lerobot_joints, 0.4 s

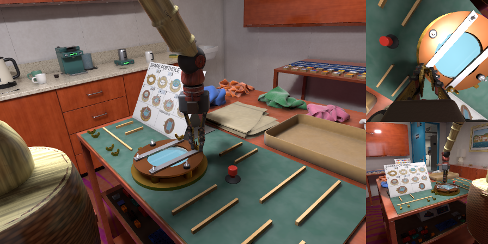R joints 1 18 38 92 0 32 136, 569 -11 85, 0 0 -100, -67 74 0, 13. Torso joints 258. Base. Camera 109 -586 487, 53 75 -40, 79 -61 -8
{"j1.pos": 1.4, "j2.pos": 17.8, "j3.pos": 38.3, "j4.pos": 91.6, "j5.pos": 0.4, "j6.pos": 32.0, "j7.pos": 136.1, "grip.pos": 10, "t1.pos": 258.5, "forward.pos": 0.0, "left.pos": 0.0, "turn_left.pos": 0.0}

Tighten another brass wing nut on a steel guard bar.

{"j1.pos": 1.5, "j2.pos": 17.5, "j3.pos": 38.3, "j4.pos": 91.9, "j5.pos": 0.4, "j6.pos": 31.7, "j7.pos": 147.6, "grip.pos": 0, "t1.pos": 258.5, "forward.pos": -0.1, "left.pos": -0.1, "turn_left.pos": 0.0}
